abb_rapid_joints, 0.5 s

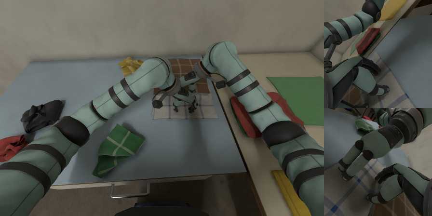R joints 67 32 -24 80 114 -108 -15, 586 -85 147, 0 2 -100, -3 100 2, 39, tips 13 13 104, 18 65 105, 3 65 105. L joints 73 19 -41 88 97 -94 5, 514 -83 147, 0 0 -100, -2 100 0, 39, tips 12 -14 105, 18 -65 105, 3 -65 106. Torso joints 127. Base. Head 0 38. Camera 229 -1 566, 58 0 -82, 0 -100 0
T_ROB_R: MoveAbsJ [66.9,32.0,-24.4,80.0,113.5,-107.7,-15.1], vmax, fine, tool0;
T_ROB_R: g_MoveTo 39.2;
T_ROB_R: Set_thumb [12.6,13.4,104.3];
T_ROB_R: Set_index [17.7,65.3,105.2];
T_ROB_R: Set_middle [3.1,65.2,105.3];
T_ROB_L: MoveAbsJ [73.0,19.2,-40.7,88.0,96.6,-93.6,4.7], vmax, fine, tool0;
T_ROB_L: g_MoveTo 39.1;
T_ROB_L: Set_thumb [12.3,-13.6,104.5];
T_ROB_L: Set_index [17.7,-65.3,105.3];
T_ROB_L: Set_middle [3.1,-65.4,105.7];
Set_torso [127.1];
Set_base [0.0,0.0,0.0];
Set_head [-0.1,38.0];

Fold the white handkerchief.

T_ROB_R: MoveAbsJ [66.1,31.2,-24.4,78.9,112.3,-106.9,-16.8], vmax, fine, tool0;
T_ROB_R: g_MoveTo 40.0;
T_ROB_R: Set_thumb [12.7,13.4,104.3];
T_ROB_R: Set_middle [4.1,66.0,105.2];
T_ROB_L: MoveAbsJ [72.0,18.9,-40.9,87.2,95.5,-92.6,3.2], vmax, fine, tool0;
T_ROB_L: g_MoveTo 40.1;
T_ROB_L: Set_thumb [12.9,-12.7,104.5];
T_ROB_L: Set_index [17.7,-64.9,105.3];
T_ROB_L: Set_middle [3.2,-65.3,105.6];
Set_base [0.0,-0.3,0.0];
Set_head [0.1,38.0];
